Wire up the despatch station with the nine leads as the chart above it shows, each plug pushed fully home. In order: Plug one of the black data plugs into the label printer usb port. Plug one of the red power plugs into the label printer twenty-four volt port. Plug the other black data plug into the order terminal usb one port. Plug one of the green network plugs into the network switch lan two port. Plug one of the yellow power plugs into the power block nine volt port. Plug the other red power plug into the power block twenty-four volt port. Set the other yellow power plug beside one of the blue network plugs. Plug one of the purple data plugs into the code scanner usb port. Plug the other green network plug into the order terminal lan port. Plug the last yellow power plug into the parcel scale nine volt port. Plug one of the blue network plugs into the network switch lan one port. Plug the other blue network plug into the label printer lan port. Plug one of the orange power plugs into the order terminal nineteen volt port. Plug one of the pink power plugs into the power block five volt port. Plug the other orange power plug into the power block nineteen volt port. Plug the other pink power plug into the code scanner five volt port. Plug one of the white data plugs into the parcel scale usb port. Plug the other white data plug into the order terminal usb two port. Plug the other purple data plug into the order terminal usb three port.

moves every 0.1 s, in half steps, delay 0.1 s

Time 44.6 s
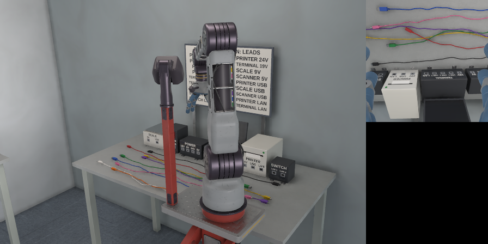C518 R519619644500600500421500562126t518426647i518574647m482574647r482426647e530530554

hold
B500502500
B500509501
B500518502
B500528504
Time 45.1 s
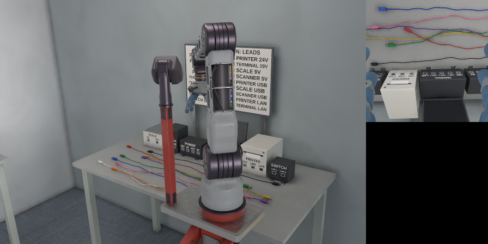C518 R516619646500600500421500561126t518426647i518574647m482574647r482426647e527530556

B500536505
B500544505
B500551506
B500557507
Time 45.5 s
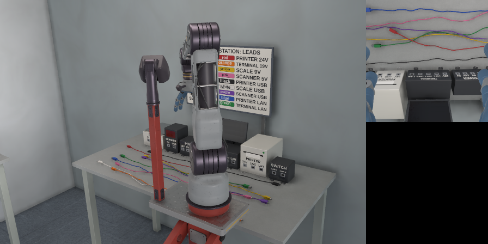C518 R500619657500600500420500560126t518426647i518574647m482574647r482426647e512530567

B501562508
B501566508
B501570508
B502572508
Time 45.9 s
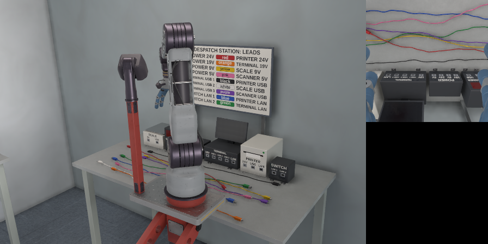C518 R478619672500600500419500558126t518426647i518574647m482574647r482426647e495530580

B503572508
B503571509
B503570509
B503567508
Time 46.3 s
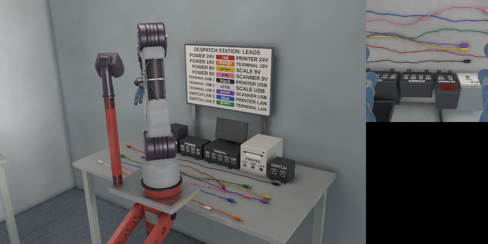C518 R446619694500600500417500556126t518426647i518574647m482574647r482426647e463530604

B504563507
B504557507
B504551507
B503544506
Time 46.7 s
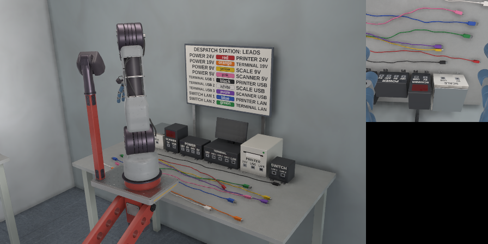C518 R423619709500600500416500554126t518426647i518574647m482574647r482426647e442530620

B503537504
B503529503
B502520502
B501510502
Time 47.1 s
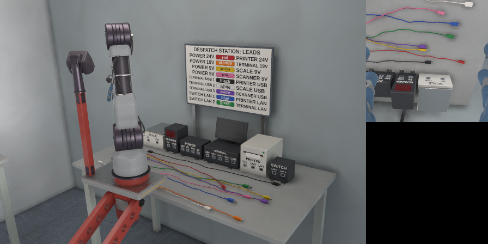C518 R412619717500600500416500554126t518426647i518574647m482574647r482426647e433530627

hold
hold
hold
hold
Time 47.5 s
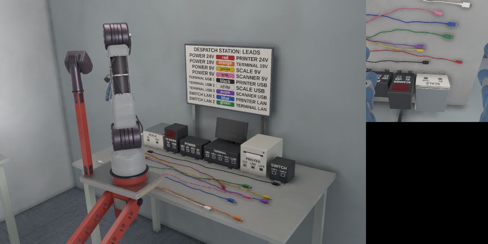C518 R411619717500600500415500553126t518426647i518574647m482574647r482426647e431530629

hold
R513506499501500498500t500503500i500497500m500497500r500503500
R531514497504502498500t500507500i500493500m500493500r500507500
R561526497509502494500t500509500i500491500m500491500r500509500
R588536493513502492500t500510500i500490500m500490500r500510500
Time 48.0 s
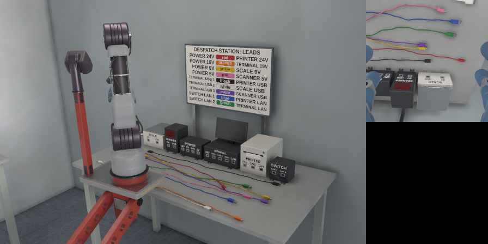C518 R417622717502600503416500554117t518433647i518566647m482566647r482434647e431529627

R603544492514504490500t500509500i500490500m500490500r500510500
R611548492515504489500t500507500i500490500m500490500r500510500
R613550492515504489500t500505500i500489500m500489500r500511500
R615550490515504489500t500505500i500491500m500491500r500509500
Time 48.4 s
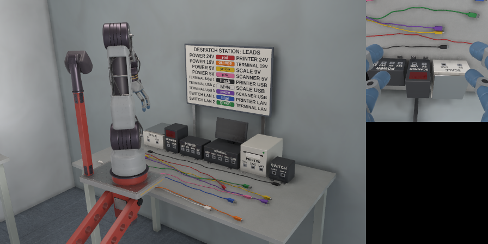C518 R440632716508599514417499556094t518444647i518554647m482554647r482446647e433529622

R613550492516504487500t500506500i500496500m500496500r500504500
R615550493516504487500t500503500r500500499
R615550493516504487500t500507500i500484499m500484499r500516499
R613550492516504487500t500498500i500499500m500499500r500501500
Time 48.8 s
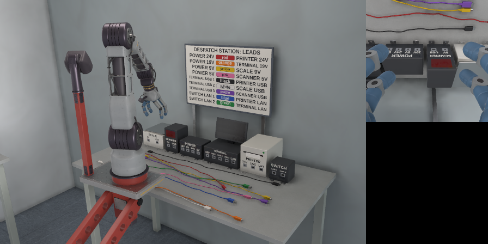C518 R461641714515596523419499558084t518449647i518549647m482549647r482451647e434529622

R608548493515504486500t500500499r500498500
R598542493514504488500t500502500i500506500m500506500r500494500
R572532495509502491500t500503500
R547520496506502495500r500499500
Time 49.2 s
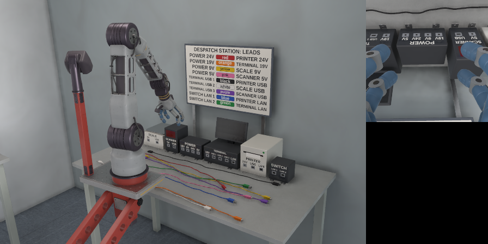C518 R483651713523592532420500560080t518451647i518547647m482547647r482453647e437530629

R523510499i500501500m500501500
R508502499
hold
hold
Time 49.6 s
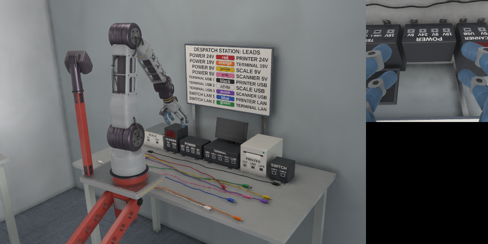C518 R487652713525591533420500561080t518452647i518548647m482548647r482452647e439530631

hold
R514500490
R532500476
R560500457
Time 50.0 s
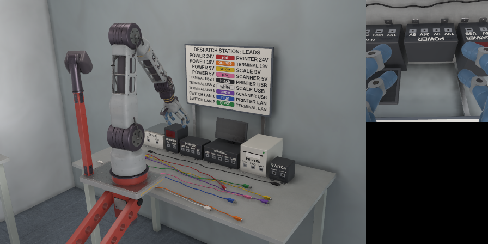C518 R489652711525591533420500561080t518452647i518548647m482548647r482452647e439530631

R583500438
R599500425
R605500420
R610500421
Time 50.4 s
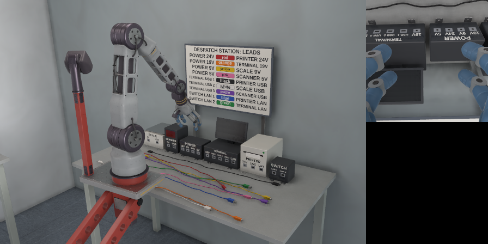C518 R510652696525591534420499561080t518452647i518548647m482548647r482452647e443530628

R610500421
R608502419
R609502418500500497500
R609502418
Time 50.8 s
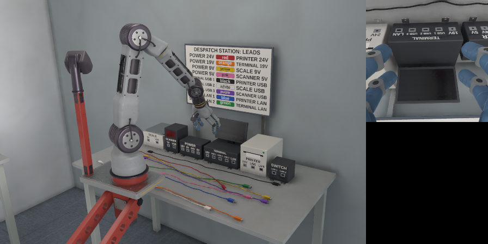C518 R532652679525591534420500560080t518452647i518548647m482548647r482452647e453532628

R608502419
R608500419
R608500419
R608500419
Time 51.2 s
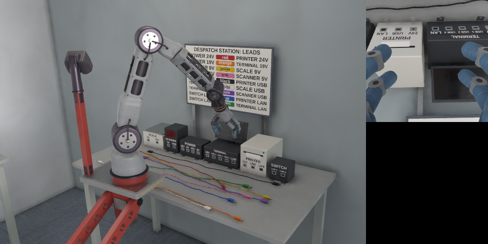C518 R555652661526590534420500560080t518452647i518548647m482548647r482452647e468535626

R607502421
R608502419
R607500421
R603500423
